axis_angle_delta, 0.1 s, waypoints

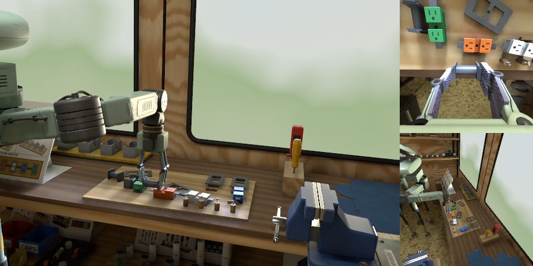R 548 -272 95, 0 0 -100, 33 -95 0, 56. Base. Camera -356 -970 529, 84 49 -24, 52 -86 4

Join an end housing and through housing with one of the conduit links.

position: 0.1 0.0 0.2; rotation: 0.73 0.69 0.00 0.1; gripper: 4.8
base: 0.0 0.0 0.0
